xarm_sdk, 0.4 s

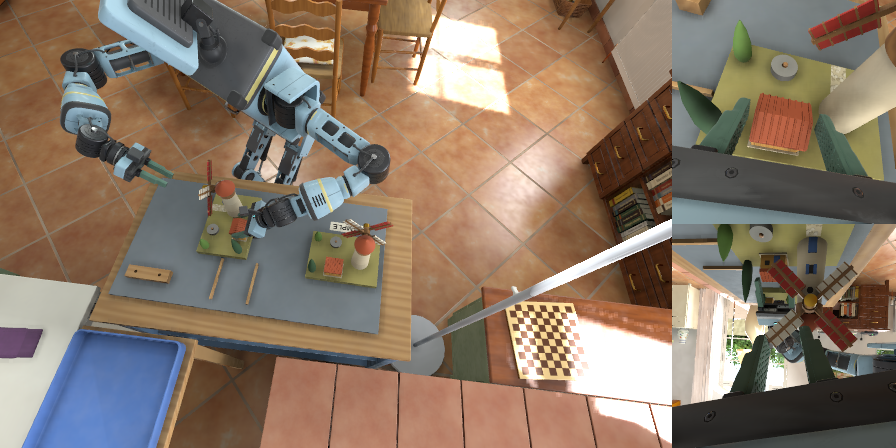R 487 103 1013, -32 80 -50, -84 -49 -25, 32. L 430 315 872, 40 -67 -63, -86 -51 0, 68. Base. Camera 640 838 1862, -38 -25 -89, -61 79 4
right.set_servo_cartesian([486.5, 102.6, 1013.1, -153.4, 55.7, -37.2])
right.set_gripper_position(246)
left.set_servo_cartesian([429.5, 314.8, 872.4, -179.7, -50.9, -59.5])
left.set_gripper_position(524)
base.move(0.0, 0.0, 0.0)

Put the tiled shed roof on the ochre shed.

right.set_servo_cartesian([486.3, 102.7, 1013.2, -153.4, 55.7, -37.2])
left.set_servo_cartesian([418.5, 332.3, 945.6, -179.7, -50.9, -59.6])
base.move(-0.1, 0.0, 0.0)
